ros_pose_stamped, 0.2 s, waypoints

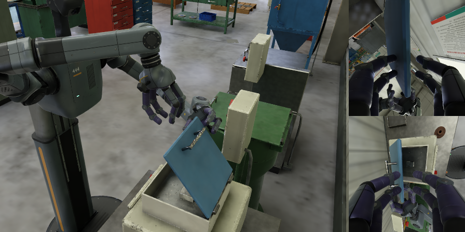R 603 -137 579, 32 0 -95, -95 0 -32, 29, tips 22 -24 176, 22 24 176, -22 24 176, -22 -24 176. L 691 -24 478, 40 -90 17, 66 42 62, 47, tips 22 31 176, 22 -34 176, -22 -34 176, -22 32 176. Camera 973 -865 1102, -36 76 -54, 89 45 3
right_pose: {position: {x: 0.6031, y: -0.1367, z: 0.5793}, orientation: {x: -0.699, y: 0.697, z: -0.113, w: 0.115}}
right_gripper: {position: 0.0291}
right_thumb: {thumb_x: 0.0221, thumb_y: -0.0240, thumb_z: 0.1756}
right_index: {index_x: 0.0221, index_y: 0.0243, index_z: 0.1762}
right_middle: {middle_x: -0.0221, middle_y: 0.0243, middle_z: 0.1760}
right_ring: {ring_x: -0.0221, ring_y: -0.0241, ring_z: 0.1759}
left_pose: {position: {x: 0.6912, y: -0.0236, z: 0.4777}, orientation: {x: 0.511, y: 0.393, z: -0.177, w: 0.744}}
left_gripper: {position: 0.0467}
left_thumb: {thumb_x: 0.0221, thumb_y: 0.0314, thumb_z: 0.1756}
left_index: {index_x: 0.0221, index_y: -0.0344, index_z: 0.1763}
left_middle: {middle_x: -0.0221, middle_y: -0.0339, middle_z: 0.1763}
left_ring: {ring_x: -0.0221, ring_y: 0.0321, ring_z: 0.1757}

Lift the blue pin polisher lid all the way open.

right_pose: {position: {x: 0.5704, y: -0.1531, z: 0.5901}, orientation: {x: -0.699, y: 0.697, z: -0.111, w: 0.111}}
right_gripper: {position: 0.0273}
right_thumb: {thumb_x: 0.0221, thumb_y: -0.0239, thumb_z: 0.1757}
right_index: {index_x: 0.0221, index_y: 0.0226, index_z: 0.1762}
right_middle: {middle_x: -0.0221, middle_y: 0.0226, middle_z: 0.1760}
right_ring: {ring_x: -0.0221, ring_y: -0.0242, ring_z: 0.1759}
left_pose: {position: {x: 0.7159, y: -0.0251, z: 0.4942}, orientation: {x: 0.470, y: 0.453, z: -0.206, w: 0.729}}
left_gripper: {position: 0.0499}
left_thumb: {thumb_x: 0.0221, thumb_y: 0.0323, thumb_z: 0.1755}
left_index: {index_x: 0.0221, index_y: -0.0354, index_z: 0.1763}
left_middle: {middle_x: -0.0221, middle_y: -0.0368, middle_z: 0.1767}
left_ring: {ring_x: -0.0221, ring_y: 0.0329, ring_z: 0.1760}
